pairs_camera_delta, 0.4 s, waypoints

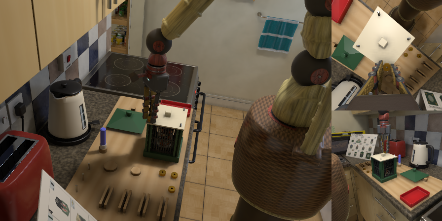R -53 18 1130, -11 84 53, 50 51 -70, 22. Camera 1738, 11 -84 -54

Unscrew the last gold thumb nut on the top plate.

position x=+0 y=+0 z=+0 rotation rx=+6.1 ry=-44.1 rz=-28.4 grip=-10
